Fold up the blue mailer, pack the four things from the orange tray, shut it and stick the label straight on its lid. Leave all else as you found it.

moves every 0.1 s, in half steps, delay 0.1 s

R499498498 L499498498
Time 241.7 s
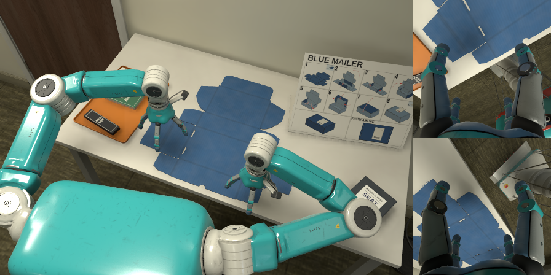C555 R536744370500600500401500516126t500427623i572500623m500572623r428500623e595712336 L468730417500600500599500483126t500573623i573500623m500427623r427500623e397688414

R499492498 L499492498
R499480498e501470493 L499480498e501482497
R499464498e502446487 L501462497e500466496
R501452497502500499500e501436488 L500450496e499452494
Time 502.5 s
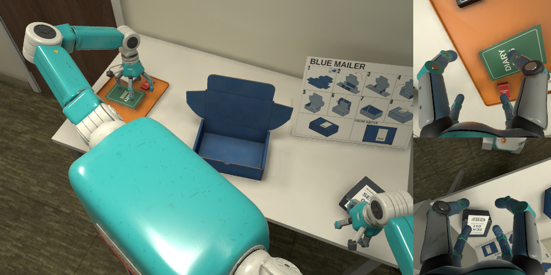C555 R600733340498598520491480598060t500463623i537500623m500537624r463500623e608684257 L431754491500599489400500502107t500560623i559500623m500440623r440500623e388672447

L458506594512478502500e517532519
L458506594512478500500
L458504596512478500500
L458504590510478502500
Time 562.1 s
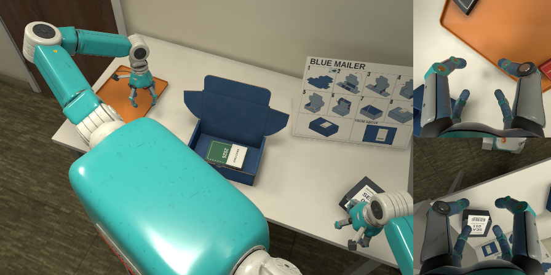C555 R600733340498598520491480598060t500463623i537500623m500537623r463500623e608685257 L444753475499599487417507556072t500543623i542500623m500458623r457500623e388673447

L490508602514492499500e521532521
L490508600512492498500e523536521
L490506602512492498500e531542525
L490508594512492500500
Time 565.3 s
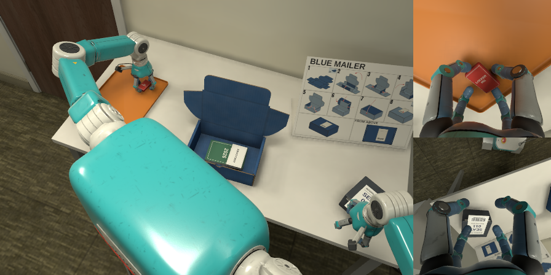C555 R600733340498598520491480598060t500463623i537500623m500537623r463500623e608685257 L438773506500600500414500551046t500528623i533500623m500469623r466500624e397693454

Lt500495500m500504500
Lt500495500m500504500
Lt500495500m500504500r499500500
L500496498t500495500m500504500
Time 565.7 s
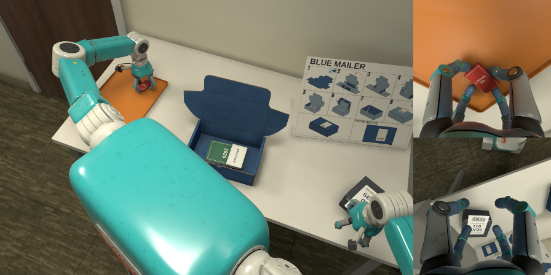C555 R600733340498598520491480598060t500463623i537500623m500537623r463500623e608685257 L438773506500600500414500551036t500523623i534500623m500474623r465500623e397693454

L500484498t500495500m500504500
L498474500t500495500m500504500
L500468500t500497498i493500498m500505498r505500499
L500468498t500491495i483500495m500516493r516500496
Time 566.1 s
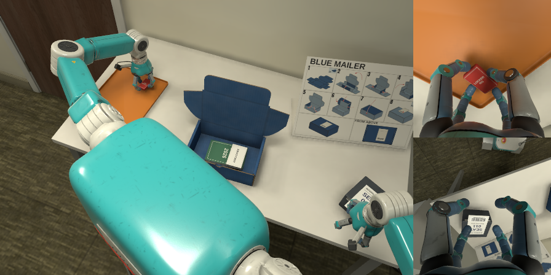C555 R600733340498598520491480598060t500463623i537500623m500537623r463500623e608685257 L438768506500600500414500551031t500519623i533500623m500475623r466500623e396690454

L500468500t500484491i474500490m500525487r525500491
L498470500t500483491i474500490m500526487r525500491
L498480500m500525487
hold
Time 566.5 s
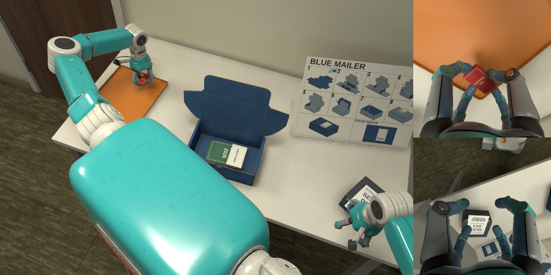C555 R600733340498598520491480598060t500463623i537500623m500537623r463500623e608685257 L438764506500600500414500551028t500518622i531500623m500477622r468500622e395687453

hold
L500498498
L502496492
L506488456496506500500
L511478418492512500500
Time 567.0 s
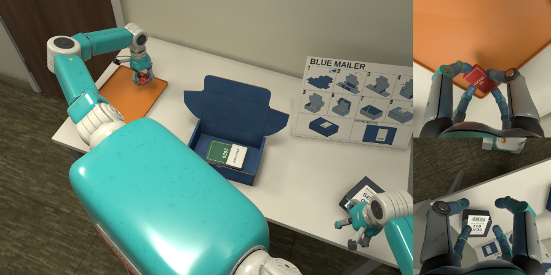C555 R600733340498598520491480598060t500463623i537500623m500537623r463500623e608685257 L439763505500600500414500552028t500518622i531500623m500477622r468500622e394685452

L514472400492512500500
L514472396490512502500
L514472396488514502500
L516472401490514500500
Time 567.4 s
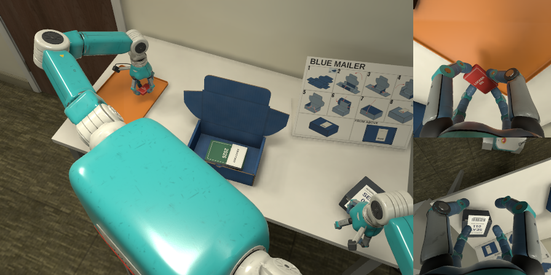C555 R600733340498598520491480598060t500463623i537500623m500537623r463500623e608685257 L442758483499600493420503560028t500518622i531500623m500477622r468500622e388675448

L518472399490512500500
L520474399488512502500
L528474403486514503500
L538476407484514507500
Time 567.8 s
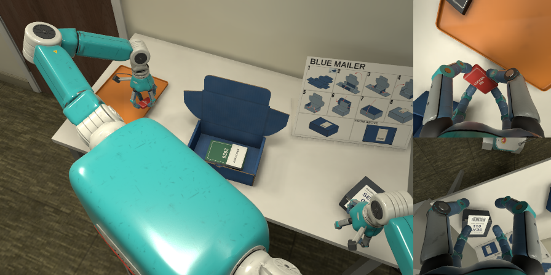C555 R600733339498598520491480598060t500463623i537500623m500537623r463500623e608685257 L446753462497599485426508567028t500518622i531500623m500477622r468500622e387669446

L553478414482514511500
L565480420481516515500e552584548
L573482427483516515500e578586553
L579484431486514511500
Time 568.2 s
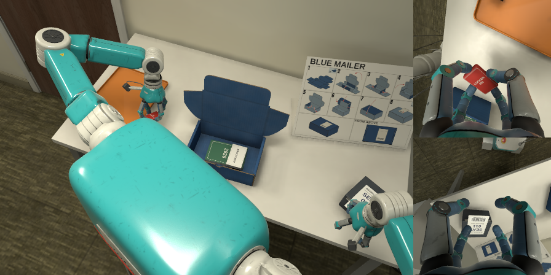C555 R600733340498598520491480598060t500463623i537500623m500537623r463500623e608685257 L461748441485595473434511574028t500518622i531500623m500477622r468500622e398685455

L586488439494514506500
L590492447504514498500
L594494456512514488500
L598494462519512483500
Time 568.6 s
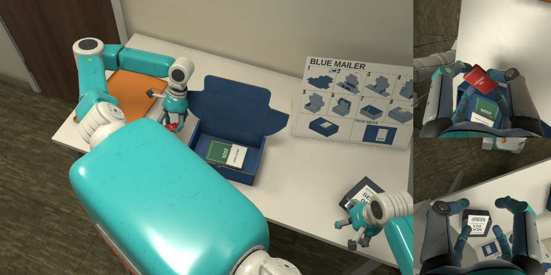C555 R600733340498598520491480598060t500463623i537500623m500537623r463500623e608685257 L480747430482595476442510581028t500518622i531500623m500477622r468500622e420698462

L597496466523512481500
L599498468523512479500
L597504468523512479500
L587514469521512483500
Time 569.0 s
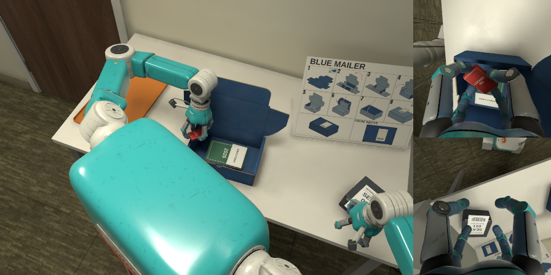C555 R600733340498598520491480598060t500463623i537500623m500537623r463500623e608685257 L499747425493599491450504586028t500518622i531500623m500477622r468500622e443703462

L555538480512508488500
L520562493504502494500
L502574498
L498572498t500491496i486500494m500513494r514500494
